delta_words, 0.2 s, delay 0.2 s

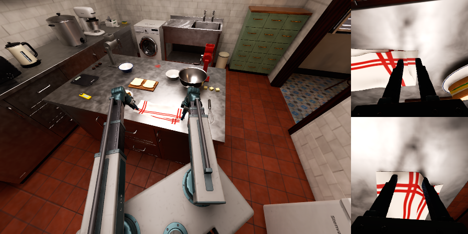R 55 689 563, -21 98 4, -20 0 -98, 51. L -317 680 632, 10 94 33, -96 0 27, 25. Camera 705, 0 78 63, 100 0 0

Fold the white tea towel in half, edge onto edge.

R up 2 near 4 tipleft 1 close 10 L right 0
